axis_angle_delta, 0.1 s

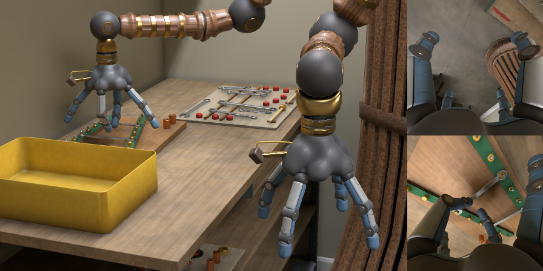R 558 -539 76, 0 0 -100, -67 -75 0, 22, tips 0 -21 178, 135 0 166, 0 21 178, -133 0 168. L 477 328 105, 0 0 -100, 44 -90 0, 195, tips 0 110 179, 110 0 179, 0 -110 179, -110 0 179. Base. Camera 1157 1236 653, -43 -85 -32, -89 46 -2

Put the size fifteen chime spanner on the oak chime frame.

right position: -2.5 -0.6 0.5; rotation: 0.04 -0.01 1.00 8.4; gripper: 2.2; thumb: 0.0 0.0 0.0; index: 1.0 0.0 -0.8; middle: 0.0 0.1 0.0; ring: -1.2 0.0 -0.9
left position: 0.0 0.0 0.0
base: 0.0 0.0 0.0
